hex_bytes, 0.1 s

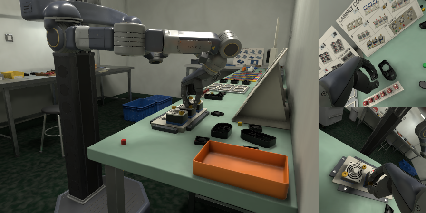R 114 198 774, 0 100 0, -77 -1 64, 9, tips 15 34 124, 24 58 126, 6 58 125, -10 41 65, -21 39 59. L 272 169 1209, 0 100 0, -88 0 47, 22, tips 16 -28 125, 24 -65 125, 6 -65 125, -10 -40 66, -22 -40 59. Base. Camera 267, 0 26 97, 100 0 0

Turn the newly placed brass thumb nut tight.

80080080081E804A8FFFF7FF8177F07FC7ED7FD8007E27F38008008008008008007FB7FE804800800800C59800800800800800800800800800800800800800800800800800800
